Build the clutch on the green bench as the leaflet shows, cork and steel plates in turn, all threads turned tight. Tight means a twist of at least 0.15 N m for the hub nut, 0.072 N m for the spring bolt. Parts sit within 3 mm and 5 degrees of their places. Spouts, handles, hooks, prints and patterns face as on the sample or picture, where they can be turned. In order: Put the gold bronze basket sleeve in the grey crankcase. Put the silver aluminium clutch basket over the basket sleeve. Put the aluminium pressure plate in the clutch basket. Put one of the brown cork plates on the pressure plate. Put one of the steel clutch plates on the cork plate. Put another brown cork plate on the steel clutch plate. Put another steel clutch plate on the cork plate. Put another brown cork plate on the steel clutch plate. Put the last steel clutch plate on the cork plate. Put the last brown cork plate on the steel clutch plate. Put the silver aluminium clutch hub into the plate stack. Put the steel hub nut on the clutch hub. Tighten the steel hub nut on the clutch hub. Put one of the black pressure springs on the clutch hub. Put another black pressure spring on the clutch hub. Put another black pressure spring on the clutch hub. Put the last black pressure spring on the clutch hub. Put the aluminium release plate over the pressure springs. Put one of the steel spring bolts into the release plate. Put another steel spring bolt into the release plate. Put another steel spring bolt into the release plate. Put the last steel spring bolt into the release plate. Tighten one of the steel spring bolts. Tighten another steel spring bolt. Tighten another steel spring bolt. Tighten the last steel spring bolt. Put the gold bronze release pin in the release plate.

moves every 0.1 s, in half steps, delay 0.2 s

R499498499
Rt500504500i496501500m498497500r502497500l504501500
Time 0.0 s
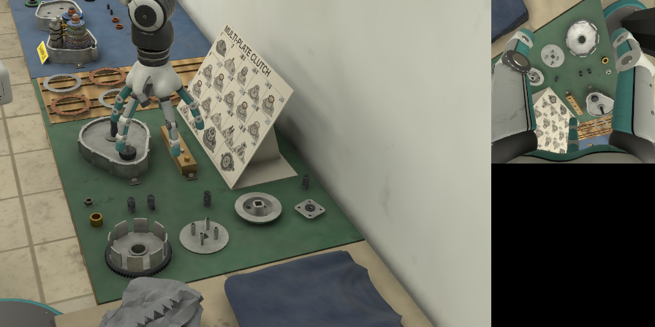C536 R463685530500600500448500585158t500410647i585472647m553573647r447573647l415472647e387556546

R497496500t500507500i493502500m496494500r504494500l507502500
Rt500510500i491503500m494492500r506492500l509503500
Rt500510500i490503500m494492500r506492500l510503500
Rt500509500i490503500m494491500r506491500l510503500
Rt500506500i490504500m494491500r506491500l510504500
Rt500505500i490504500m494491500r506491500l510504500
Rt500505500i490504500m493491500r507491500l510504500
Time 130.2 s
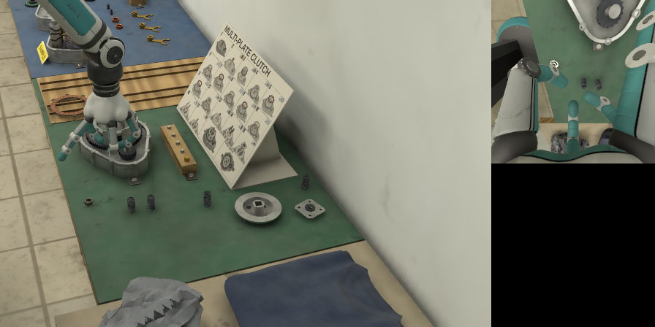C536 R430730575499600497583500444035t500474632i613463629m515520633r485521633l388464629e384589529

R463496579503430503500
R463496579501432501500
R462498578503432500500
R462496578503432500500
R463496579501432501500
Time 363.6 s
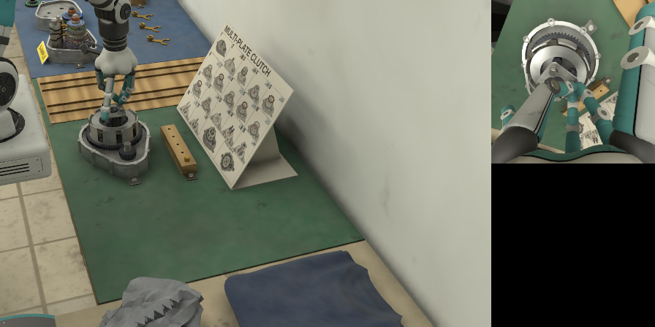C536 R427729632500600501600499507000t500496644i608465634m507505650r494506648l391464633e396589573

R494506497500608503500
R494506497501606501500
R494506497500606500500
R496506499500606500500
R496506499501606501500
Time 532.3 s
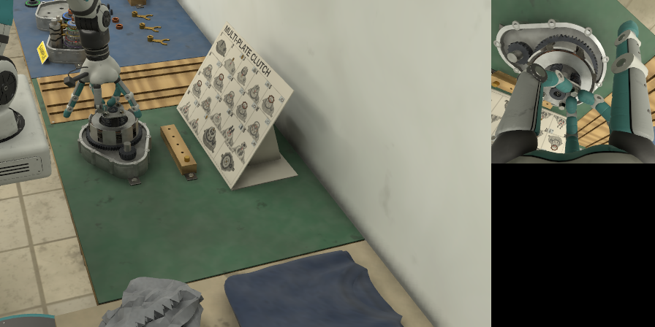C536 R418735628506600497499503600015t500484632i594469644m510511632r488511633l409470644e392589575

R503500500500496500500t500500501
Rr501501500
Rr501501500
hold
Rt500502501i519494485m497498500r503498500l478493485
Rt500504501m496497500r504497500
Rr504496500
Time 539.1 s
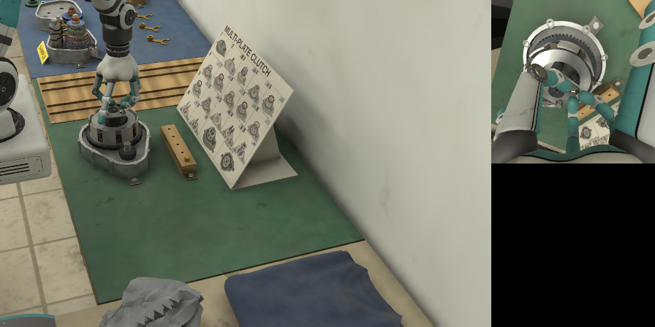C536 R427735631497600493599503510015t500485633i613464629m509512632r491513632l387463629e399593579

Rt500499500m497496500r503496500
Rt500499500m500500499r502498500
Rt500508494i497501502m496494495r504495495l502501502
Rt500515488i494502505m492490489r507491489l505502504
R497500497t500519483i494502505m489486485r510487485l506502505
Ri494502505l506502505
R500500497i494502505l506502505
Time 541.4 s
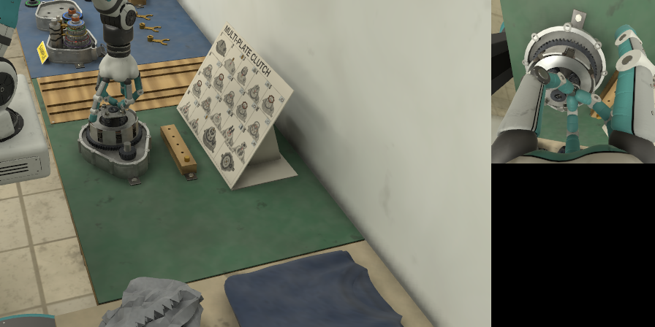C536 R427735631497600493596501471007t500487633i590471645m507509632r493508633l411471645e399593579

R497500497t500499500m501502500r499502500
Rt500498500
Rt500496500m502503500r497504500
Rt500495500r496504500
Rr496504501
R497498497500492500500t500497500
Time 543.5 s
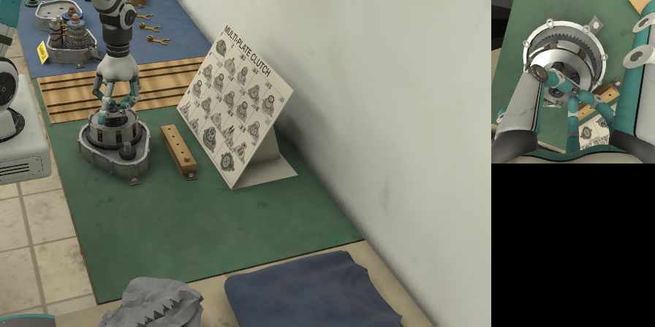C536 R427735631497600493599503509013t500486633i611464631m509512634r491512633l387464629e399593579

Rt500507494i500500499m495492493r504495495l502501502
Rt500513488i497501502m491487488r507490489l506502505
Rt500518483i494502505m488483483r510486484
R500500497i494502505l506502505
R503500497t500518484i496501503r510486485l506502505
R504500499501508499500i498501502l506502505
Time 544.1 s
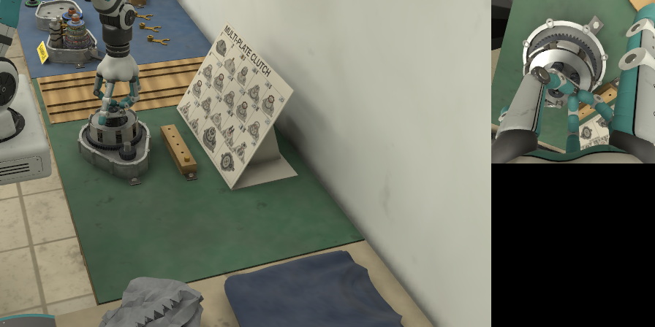C536 R427735631497600493600503509010t500488633i606466635m509512634r493510633l392465633e399593579

R506500500501522499500l506502504
R507500501500532497500i499500500l507502504
R508500503500536497500l507502504
R511500503500536497500i498500501l507502504
R511500503500536497500i495502503m487485484l507502504
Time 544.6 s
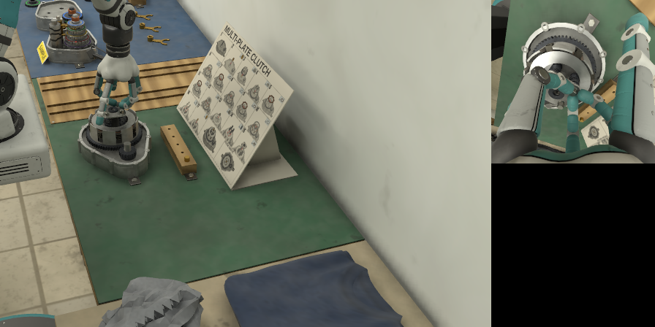C536 R427735631497600493600502496010t500488633i600468640m510511634r493509633l400468639e399593579

R511500503500528497500l506502503
R511500503500516497500
Rt500519483i497501502m485487484r512488485l503501501
hold
hold
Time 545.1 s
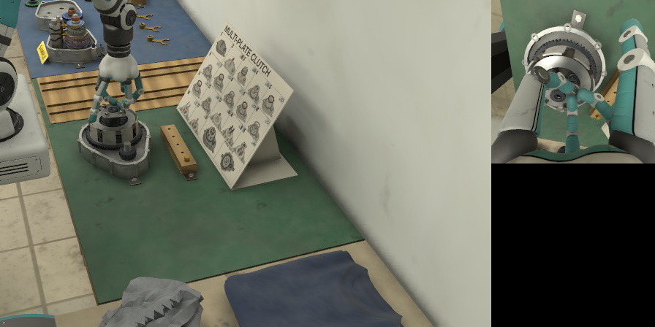C536 R427735632497600493596501471010t500488633i595469643m511510634r492508633l409471644e399593579

R507500501t500510492m492493493r507493493
R501500499t500499500i501500499m500499500r500499500l499500500
R500500497m500501500r500501500
R496500496t500499500m501501500r499501500
Rt500499500m501502500
Rt500498500r498501500
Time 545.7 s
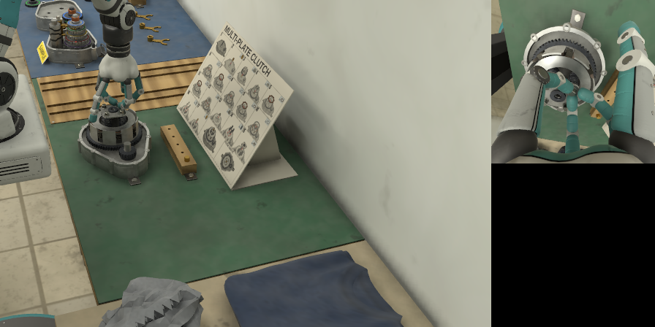C536 R427735631498600493595500470010t500486633i593470644m511509634r492508633l410471645e399593579

Rt500496500m502502500r496503500
Rt500496500m501502500
R499498496500498500500r495503501
R499498496501484501500
R497498497503472503500t500500501r496502502
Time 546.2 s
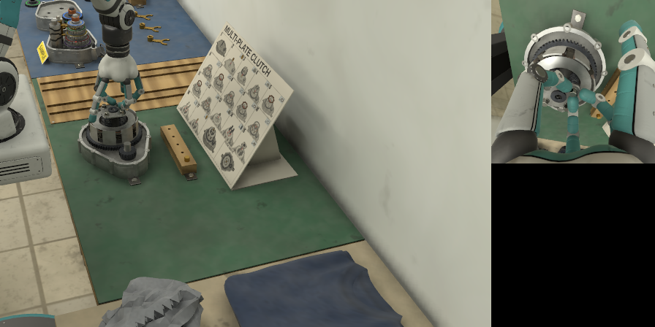C536 R427735631498600493595500470016t500483633i594470643m513512634r492511632l410471645e399593579

R499498499501466501500t500501500r497501501
R501498499501464501500r499500501
R500498497500464503500r501499500
R499498499500468503500r502499500
R499500499501480501500r502499500
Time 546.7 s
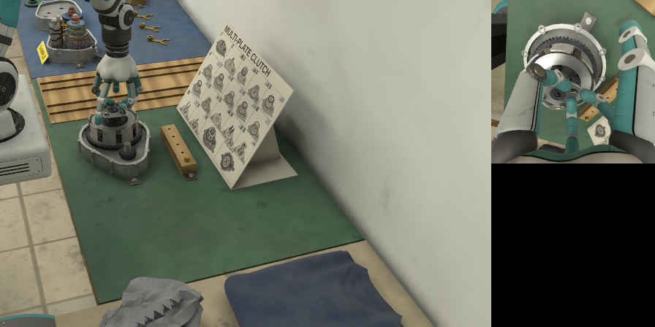C536 R427735631498600493600502494020t500483633i594470643m513513634r487513633l410471645e399593579

hold
hold
Rt500502500i519494486m496499499r503499499l477492484
Rt500505500m494496499r505496499
hold
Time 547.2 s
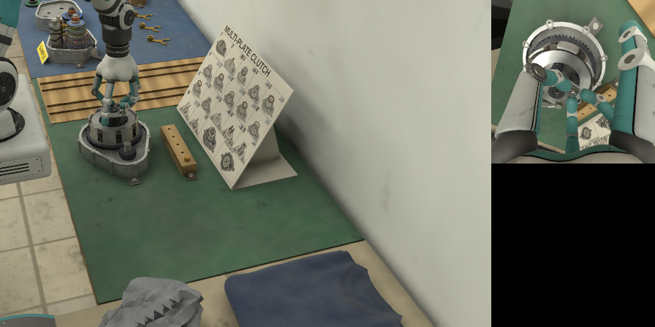C536 R427735632498600493599503510018t500483633i594470643m513513634r489512633l410471645e399593579

Rt500505500m499500500r504496500
R499500496t500505500m499500499r500501500l498499498
Rt500507495i499500501m494494494r504495495l502501502
Rt500513488i496501504m490488488r508490489l505502505
Rt500517483i494502505m488483483r511485484l506502505
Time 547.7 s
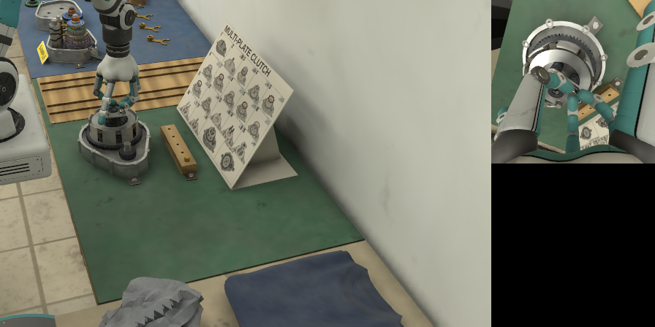C536 R427735631497600493599503510010t500488634i613464629m509512634r493509634l387463629e399593579

Ri493502506l506502505
R503498497i494502505m488483484l506502505
R506498497500502500500i494502505l506502505
R507500499500514500500t500517483i494502505l506502504
R506500500500528497500i495502504l506502504
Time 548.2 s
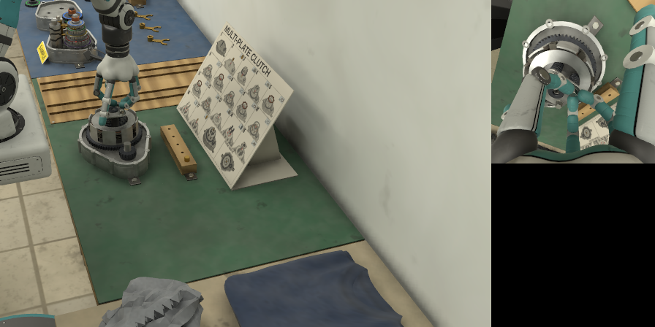C536 R427735631498600493600503509010t500489633i606466635m509512634r493509633l394466635e399593579

R507500501500534497500i497501502r511486485l505501503
R508500503500536497500m486485484l506502504
R510500504500538497500
R511500506500536497500
R513500504500522497500
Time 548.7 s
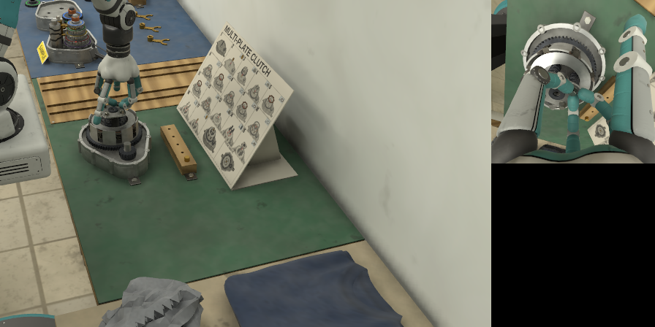C536 R427735631497600493599502487010t500487633i598468641m511510634r494509633l403468641e399593579

Rt500519482m485488485r509486486
R510500504
hold
R508500503t500515487i502499498m489490489r507489489
R504500501t500505496i501500499m496497497r503496497
R501500499t500499500i501500500m500501500r500501500
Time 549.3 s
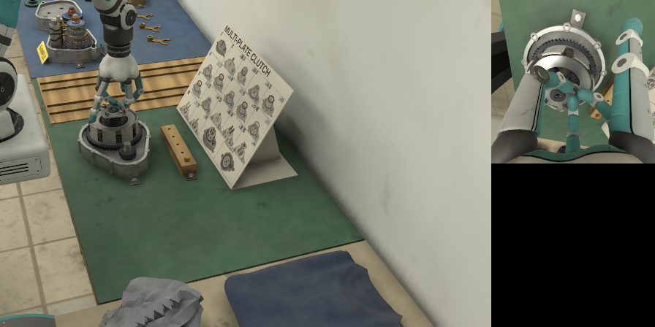C536 R427735631498600493596500471009t500487633i597469642m511509634r494509633l406470644e399593579

R497500497500502500500
R494500497t500499500m501501500r499501500
Rt500498500m501501500r499501500
R497498497t500496501i503499498m502503500r497503500l498499499
Rt500495501i502499499r497504500
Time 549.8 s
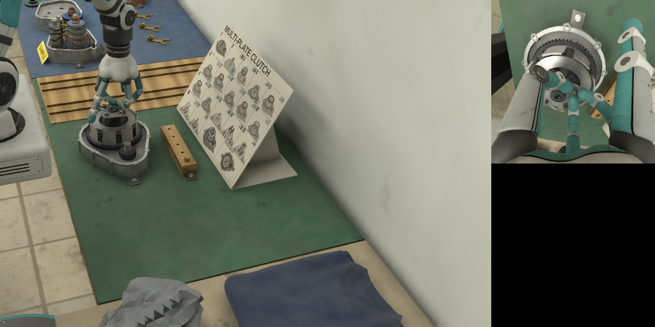C536 R427735631498600493595500470011t500486633i597469642m512510634r494510633l406470644e399593579

Rm501502500r497503500
R497496497t500497501r497503500
R500484497
R501474496501506499500t500501500r500499500
R503476492501528499500t500502499i507498495m499500499r500499500l493498495
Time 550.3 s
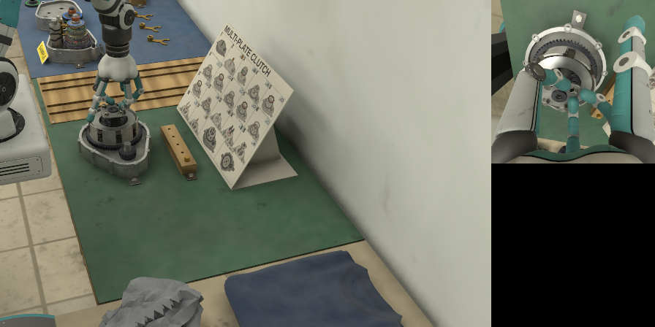C536 R427735631498600493595500470020t500481633i598468641m513512634r490514633l404469642e399593579

R504488484503550500500i506498496m498501499r501499500l489497492
R506496483504562499500t500502499i510497492m497501499l489496491
R506498483504564499500i506498495l491497493
R504498482503562500500t500501500i506498495l492497493
R504498482501562501500i506498494
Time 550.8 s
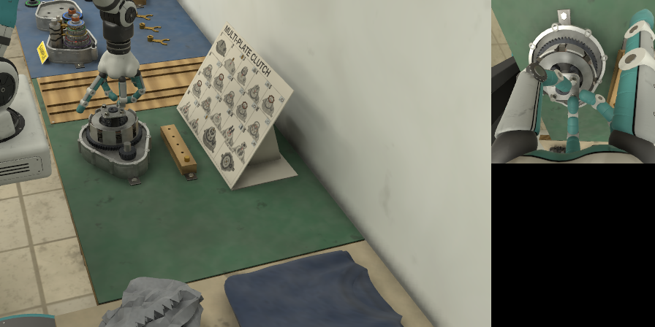C536 R428731629497600496578500437018t500483633i605466636m511513633r490513633l394466635e398590575

R504500482501562501500i505498495
R504500482501562501500l498499498
R504498482501560501500l497499497
R506498480501554501500
R503500486501534501500l499500499
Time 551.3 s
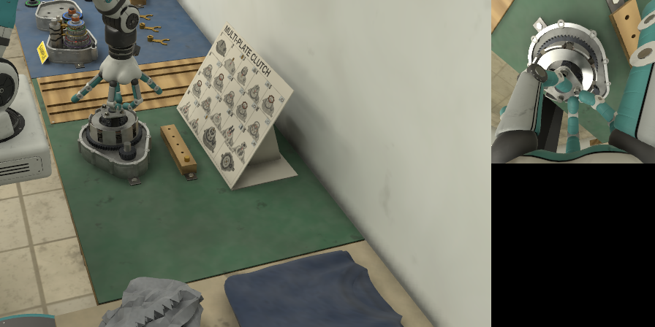C536 R429731625494600501531502405017t500484633i612464630m510514633r490513633l389464631e398589571

Rl499500499
Rl498500498
hold
R500498497
R500504497l497499497
R499510496
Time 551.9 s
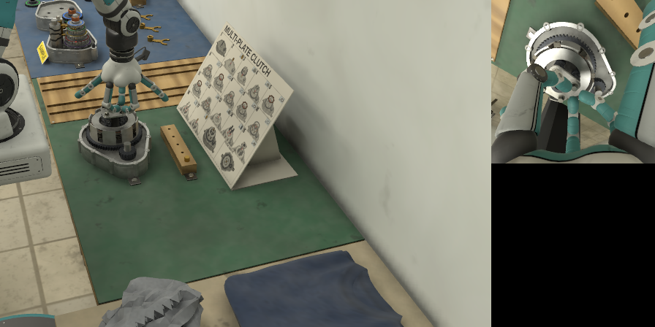C536 R430732623494600502510503401017t500484633i612464629m510514633r490513633l389464631e399588570

R499514496
R499512496
R500508497l498499498
R500504497
hold
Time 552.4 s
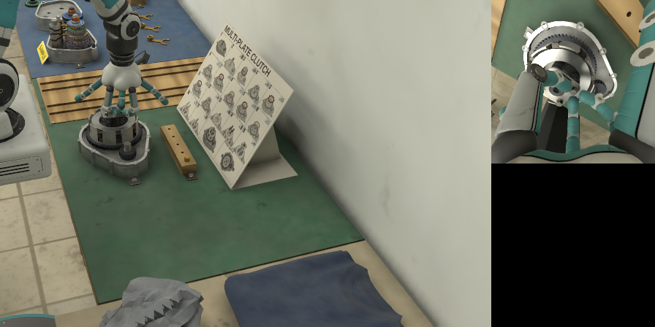C536 R430734622494600502511503401017t500484633i612464629m510514633r490513633l388464630e400589571

Rl500500499
hold
hold
Rt500504500m498497500r502497500
Rt500505500m497496500r503496500l497499497
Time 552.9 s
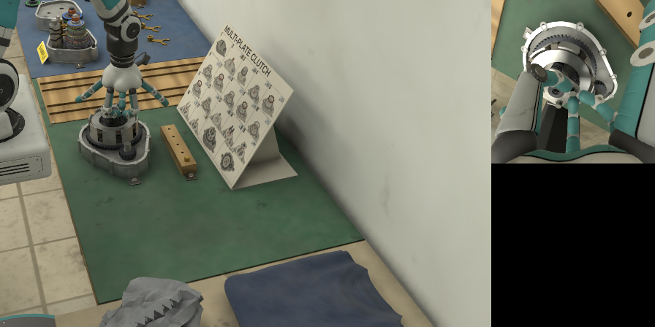C536 R430735623494600503511503401017t500484633i612464629m510514633r490513633l390464631e400590572

Rt500505500m497496500r503496500
Rt500505500m497496500r503496500
Rt500500499m497496500r503496500
Rt500499499m498498499r500500499
Rt500508494i498501502m495495494r504494494l498499498
Rt500515489i496501504m492490489r508490489l501500501
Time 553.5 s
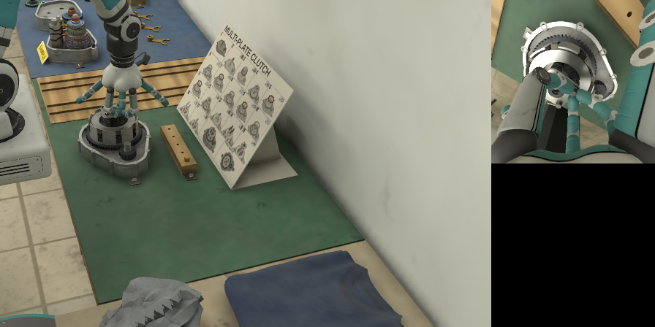C536 R430735622494600502511503401008t500488633i612464629m507509634r493509634l390464632e400590572

Rt500520483i494502505m489486484r511486485l504501503
Rt500518484i494502505l506502505
R499498496i494502505l506502505
R499500493i494502505l506502505
R500500492500508500500i494502504
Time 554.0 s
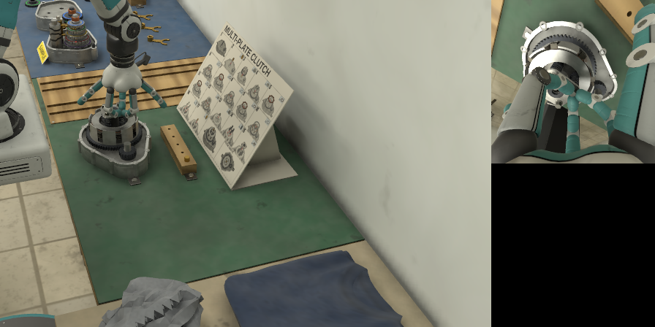C536 R430735622494600502511503401007t500489632i606465635m507509633r493510633l395466636e400590572

R501500490500522500500i494502504
R503500489499532501500i494502504m488486484
R503500489499536501500i493502504
R503500486499536501500
R504500484499536501500i495502503r509486486
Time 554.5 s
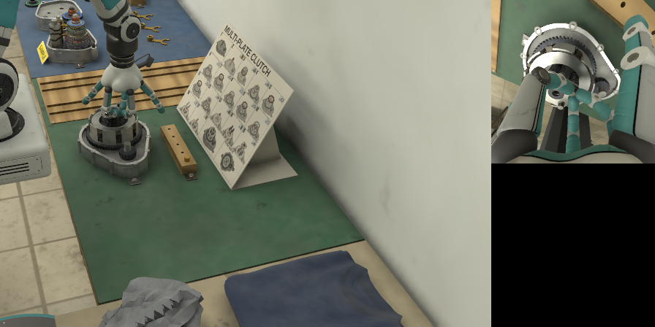C536 R430735622494600503494502400006t500489632i598468641m508508633r494509632l400467640e400590571

R504500484499528501500i495502502m489488485
R503500486499516501500
R503500486
hold
hold
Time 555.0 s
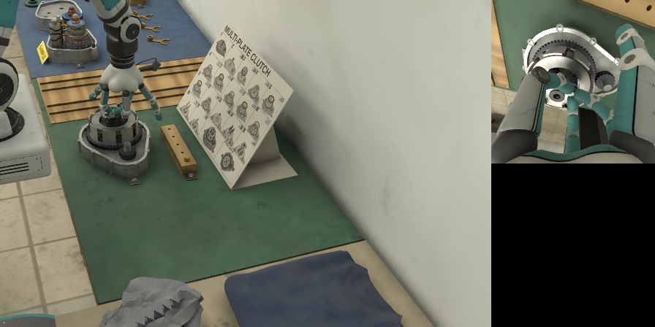C536 R431735622494600503471502404005t500488633i590471645m506506631r493509633l400467640e400589571

R500500492t500510492m495494494r506493493
R497500497t500501500m500500501r501500500
R496500499t500499500m501501500r500501500
R496500501
R496500501t500499500m501502500r499501500
Rt500498500r499501499
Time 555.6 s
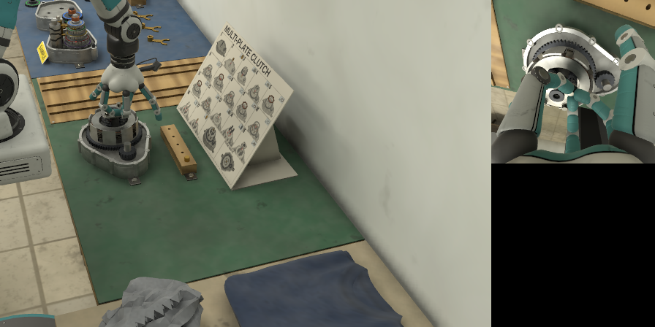C536 R431735622494600503471501404006t500487633i589471645m506506631r492509633l400467640e400589571

Rt500495500m502504500r497503499
Rm502504500
Rt500498500m502504500
Rm501501500
R499498499500492500500t500501500
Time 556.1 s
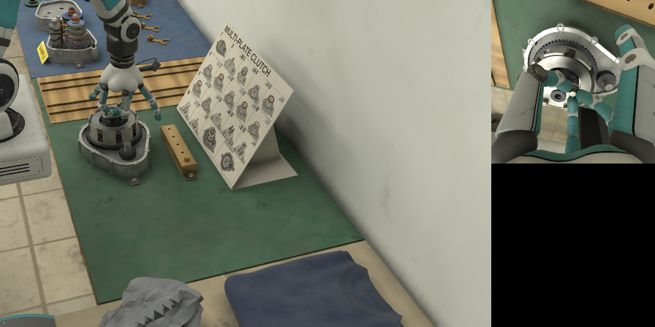C536 R430735622494600503471501404014t500483633i589471645m509510631r491512632l400467640e400590571

R499498499501478499500r500500501
R499498499501468499500i507498497m500501501l496499497
R500498497503464500500i512496493l493498495
R500498497503464500500i513496492m500502501r501500500l490497492
R500498497503464497500i513496491l491497493
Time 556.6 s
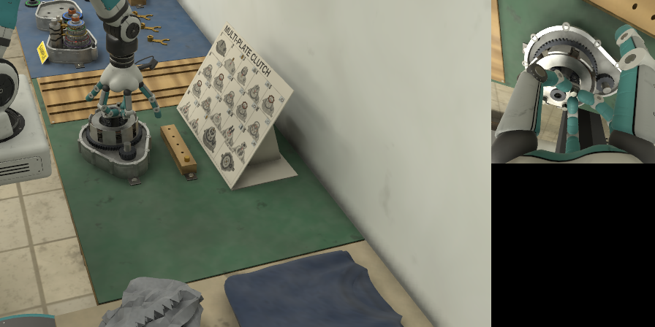C536 R430735623494600502484501401016t500483633i590471644m510511631r490513633l400467640e400590572

R497498497501472499500i510497493l494498494
Ri507497494
Ri506498496l496499497
R499500499500500500500i504498496l498499498
Rl496499496
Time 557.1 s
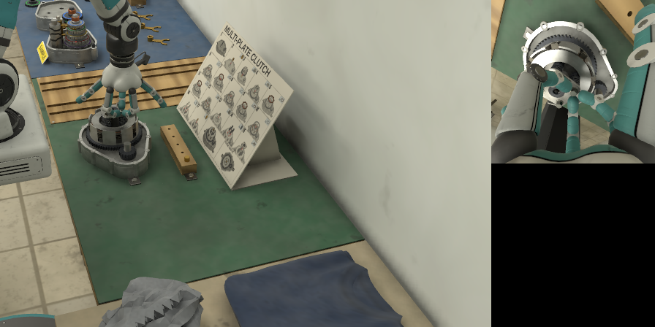C536 R430735623494600502510503401016t500484633i608465633m510513632r490513633l391465633e400590572

Rt500503500i502499498m498498500r502497499
R499500496t500505500m497496500r503495499
hold
Rt500505500m497496500r503496500
Rt500499500m497496500r500501500
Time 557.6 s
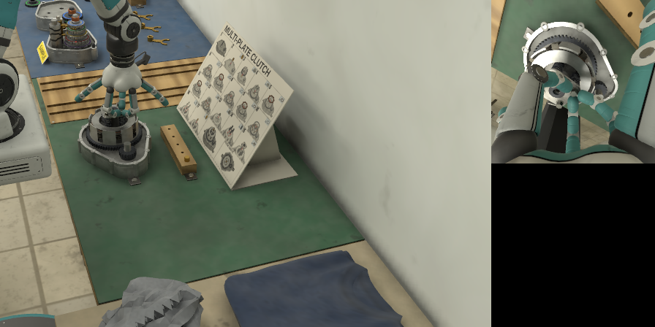C536 R430735623494600503510503401012t500486633i613463629m509511633r492511633l388464629e400590572

Rt500506495i497501503m496496496r504495496l502501502
Rt500513488i495502504m493491490r508490490l505501504
Rt500519483i494502505m490487485r511486485l506502505
R499498496t500517485i494502505m490488486r510487486l506502505
R500498492t500517485i494502505m490487486l506502505
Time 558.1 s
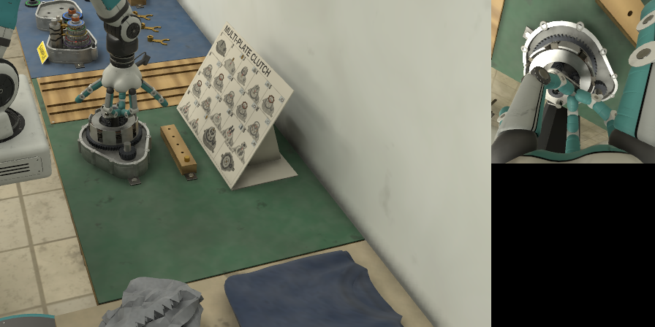C536 R430735622494600502510503401006t500489632i610464632m507508632r493508632l390464631e400590572

R500498489500508500500i494502505l506502505
R501500487500522500500i494502504l506502504
R503500486499532501500i494502504l506502504
R503500486499536501500i494502504m489488487l507502504
R504500484496536501500i493502504m490489487r510488487l507502504
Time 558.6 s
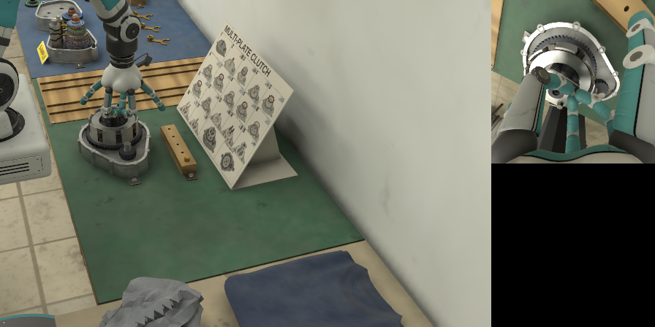C536 R430735622494600503500503400005t500489632i601467638m507507632r493508632l399467638e400590571

R506500483496536501500i493502504l507502504
R506500483499528501500i493502504m490489487r510487486l506502503
R503500483499514501500i495502503l505502503
hold
hold
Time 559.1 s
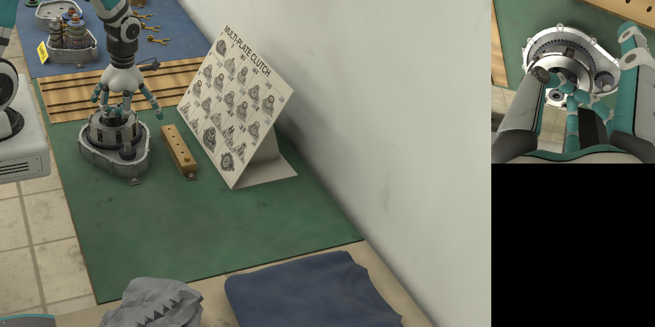C536 R431735622494600503472502404005t500487633i592470644m506505631r492508632l408470643e400589571

hold
R499502493t500511492m496495494r506493493
R497500497t500501500m501500500r501500500l499500500
R496500501t500499500r500501500
R493500504m501501500
Rt500498500r499500499
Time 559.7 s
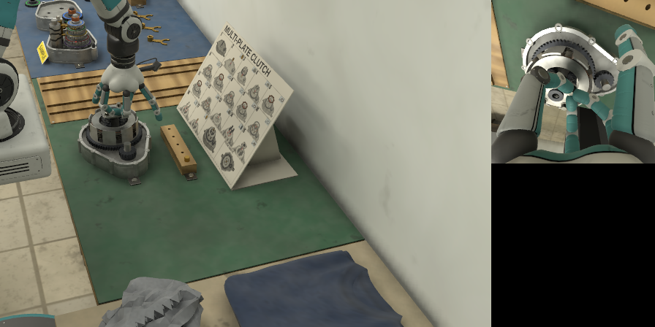C536 R431735622494600503471501404005t500487633i590471645m505505630r492508633l410471645e400589571

Rm500501500r499501500
Rt500495500m501503500r497503500
Rt500497500m501504499
Rt500499500
R499496499
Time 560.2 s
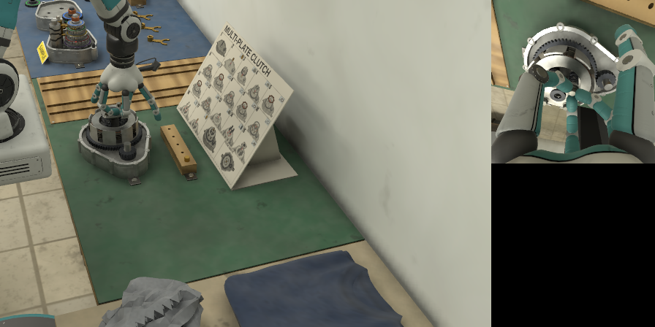C536 R430735622494600502471500404011t500484633i590471645m508507631r491510633l409471645e400590572

R500486497m499500500r498501500
R499474496501496499500m500499500
R493478493503476497500i510497494m501501501r500501500l491497494
R487488493504452496500t500500499i513496492m501502501r501501500l488496493
R486496494504440493500i518494488m501503502r502501500l487495492
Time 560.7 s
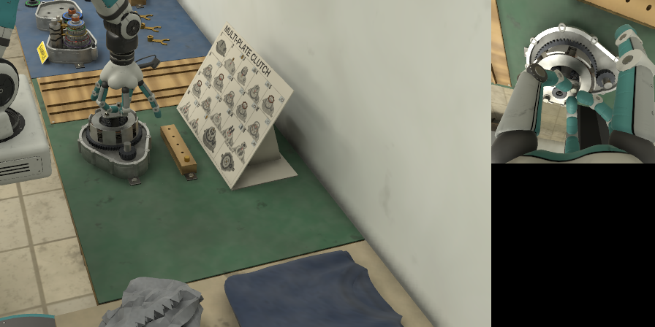C536 R430732622494600503472501404015t500483633i590471645m508510630r488512632l409471645e399589570

R487498493504438493500i515495489l488496491
R487498493503440494500l492497493
R487498493503440494500i506498495l493498494
R487498493504440493500l492497493
R487500493504440493500
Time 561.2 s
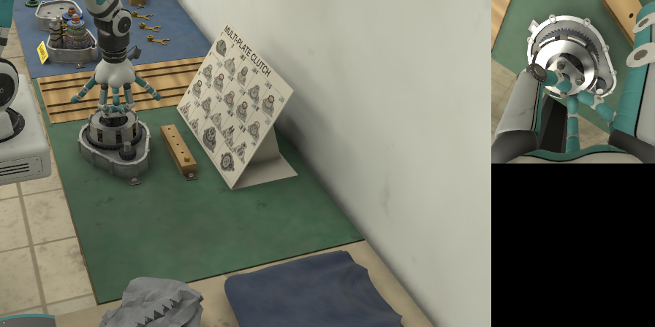C536 R427731621497600504523504403016t500483632i609465632m509512632r490513632l394466636e396587567

R484500493501440493500l496499496
R484500493501440493500
R484498493501440493500
R486498492500446494500l497499497
R490498493499468496500
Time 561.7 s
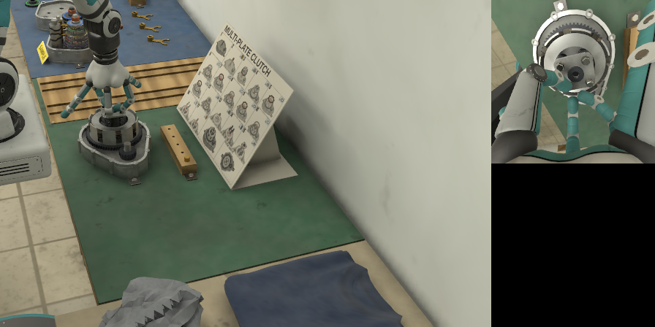C536 R423731620501600506572503431016t500483632i612464629m509512632r490513632l389464631e393585565

R496498496500488497500
Rl498499498
hold
R500500497
R500506500501502501500
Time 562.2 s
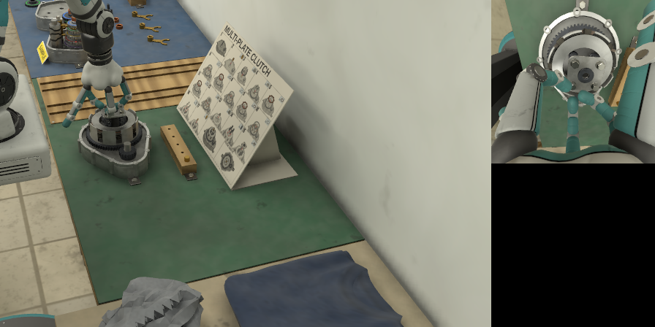C536 R421731619503600506588500452016t500483632i612464629m509512632r490513632l388464630e391585564

R500514500500504503500
R500516500
R499512499
R500508497
R500504497
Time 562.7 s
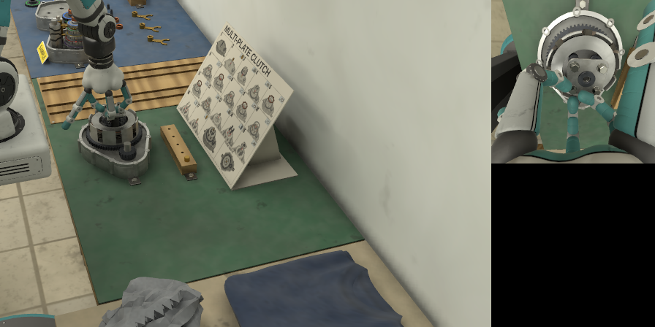C536 R421734619502600506587501450016t500483632i612464629m509512632r490513632l387463629e393586567

Rm501501501
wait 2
Rt500503500m499498501r502498500
Rt500505500m498497501r503497500
Rr503496500
Rt500505500m498496500r503496500
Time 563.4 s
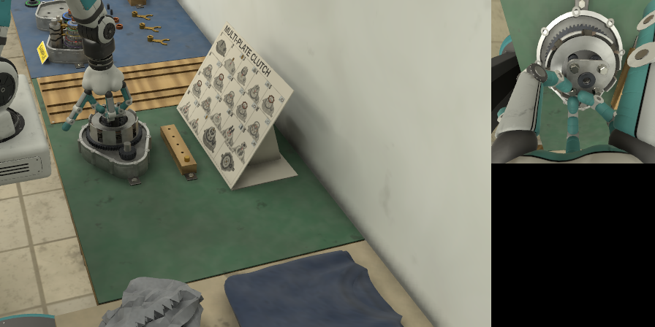C536 R421735619503600506587501450014t500484632i612464629m509512632r491512632l387463629e393586568

Rt500499500m498496500r503496500
Rt500501500m500499500r501500500
Rt500507494i498501502m497495494r504495494l502501502
Rt500515488i495502505m493490489r508490489l505502504
Rt500518483i494502505m490486485r511486485l507502506
Rt500517485i494502505m491487488l506502505
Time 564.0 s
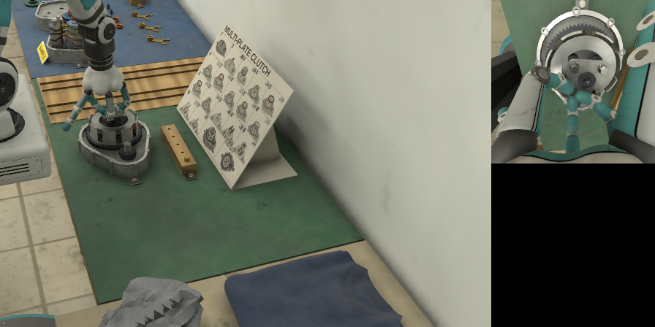C536 R421735619502600506587501450007t500488632i612464630m506509632r493509633l388464630e393586568

R500500497i494502505l506502505
R504500496i494502505l506502505
R506500494501506501500i494502505l506502504
R507500496501522501500m491488488r511486485l506502504
R508500497501532501500l505502504
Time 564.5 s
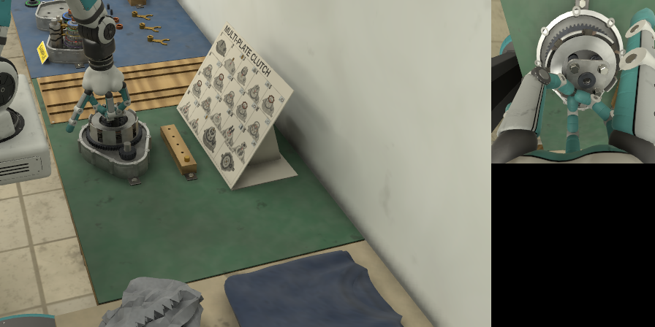C536 R421735619502600506587501450006t500489632i603467638m506508631r493509633l397467638e394586568

R511500497501536501500l506502504
R511500497503536503500
R514500497503536503500t500518484l501500500
R514500497501528501500m490490489l500500499
R514500497500516500500m491489487l501500500
